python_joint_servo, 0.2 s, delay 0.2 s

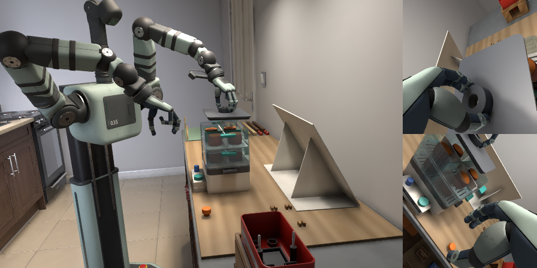R joints 147 40 54 122 38 -15 -50, 439 -88 259, 2 -1 -100, 65 76 0, 49, tips 13 8 104, 20 70 105, 6 70 105, -9 33 55. L joints 168 -17 -20 116 -33 -17 2, 491 187 289, -2 -1 -100, -99 15 2, 39, tips 11 -14 105, 20 -65 105, 5 -65 105, -8 -36 47. Torso joints 756. Base. Camera 1087 -754 462, -59 78 -23, 80 59 -6
right.servo_j([2.562, 0.693, 0.948, 2.133, 0.664, -0.266, -0.865])
right.gripper.move(0.049)
right.move_thumb(0.013, 0.008, 0.104)
right.move_index(0.020, 0.070, 0.105)
right.move_middle(0.006, 0.070, 0.105)
right.move_ring(-0.009, 0.033, 0.055)
left.servo_j([2.929, -0.292, -0.343, 2.030, -0.571, -0.290, 0.042])
left.gripper.move(0.039)
left.move_thumb(0.011, -0.014, 0.105)
left.move_index(0.020, -0.065, 0.105)
left.move_middle(0.005, -0.065, 0.105)
left.move_ring(-0.008, -0.036, 0.047)
torso.move(0.756)
base.move(0.000, 0.000, 0.000)

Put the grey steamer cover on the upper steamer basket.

right.servo_j([2.565, 0.695, 0.949, 2.136, 0.665, -0.267, -0.864])
right.move_middle(0.006, 0.070, 0.106)
left.servo_j([2.905, -0.241, -0.241, 2.046, -0.449, -0.231, 0.014])
left.gripper.move(0.024)
left.move_thumb(0.014, -0.036, 0.100)
left.move_index(0.018, -0.054, 0.104)
left.move_middle(0.005, -0.054, 0.103)
left.move_ring(-0.008, -0.035, 0.048)
